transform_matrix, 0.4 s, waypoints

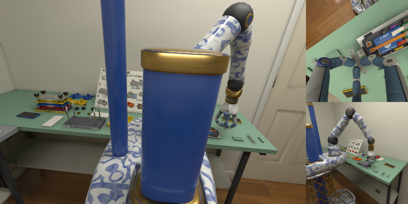R 326 -332 61, 0 -2 -100, 86 50 -1, 12, tips 0 -14 132, 14 8 133, -11 5 131. Base. Camera -432 29 504, 92 6 -40, 9 -100 5
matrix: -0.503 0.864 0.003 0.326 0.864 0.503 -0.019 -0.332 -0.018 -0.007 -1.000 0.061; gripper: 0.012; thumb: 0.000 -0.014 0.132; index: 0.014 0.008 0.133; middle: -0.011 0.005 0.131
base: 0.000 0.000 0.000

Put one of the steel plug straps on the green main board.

matrix: -0.503 0.864 0.003 0.334 0.864 0.503 -0.010 -0.227 -0.010 -0.002 -1.000 0.059; gripper: 0.000; thumb: 0.000 -0.012 0.131; index: 0.010 0.005 0.130; middle: -0.008 0.004 0.130
